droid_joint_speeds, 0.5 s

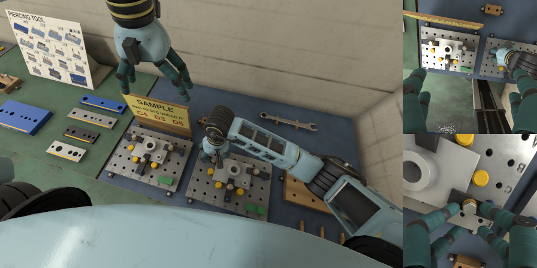R joints 40 16 -70 104 -136 102 150, 355 0 78, 0 0 -100, -25 97 0, 25, tips 19 -21 131, 19 21 131, -19 19 130, -19 -19 131. L joints 116 48 -87 119 116 -101 164, 362 143 396, 0 0 -100, 0 -100 0, 112, tips 19 66 131, 19 -66 131, -19 -66 131, -19 66 131. Torso joints 830. Base. Camera 119 11 653, 48 7 -87, 15 -99 0

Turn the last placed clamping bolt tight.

[0.33, 0.02, -0.37, 0.02, 0.27, -0.20, -1.70, 0.78, 0.000, 0.000, 0.000, 0.000, 0.000, 0.000, 0.000, 0.003, 0.001, 0.000, 0.000, 0.000, 0.00, 0.00, 0.00, 0.00, 0.00, 0.00, 0.00, 0.00, 0.000, 0.000, 0.000, 0.000, 0.000, 0.000, 0.000, 0.000, 0.000, 0.000, 0.000, 0.000, 0.000, 0.000, 0.000, 0.000]
